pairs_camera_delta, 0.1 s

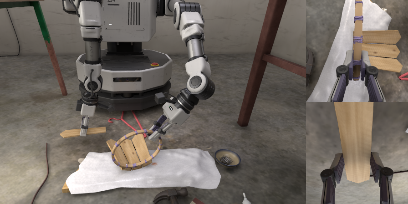R -298 117 900, -30 89 36, 25 43 -87, 45. L 0 106 687, -66 70 25, -35 -59 72, 10. Camera 567, 3 -90 -44

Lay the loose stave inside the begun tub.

R: position x=+0 y=+0 z=+0 rotation rx=+0.0 ry=+0.0 rz=-0.1 grip=-16 | L: position x=+0 y=+0 z=+0 rotation rx=+0.1 ry=+0.0 rz=+0.0 grip=-3
